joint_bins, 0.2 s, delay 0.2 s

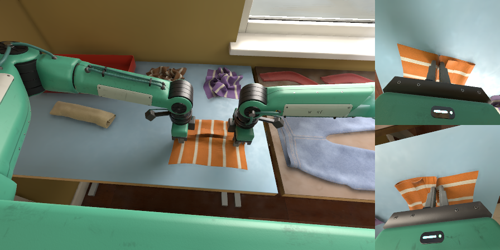R joints 85 40 -106 118 -102 76 -10, 470 -144 13, 0 -1 -100, -100 0 0, 9. L joints 85 26 -105 112 79 -76 -2, 470 51 13, 0 1 -100, 100 0 0, 10. Torso joints 552. Base. Head 4 54. Camera 126 5 573, 58 4 -81, 7 -100 0

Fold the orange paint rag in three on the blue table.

128 127 128 126 130 128 126 2 128 128 128 127 128 128 127 2 128 128 128 128 128 128
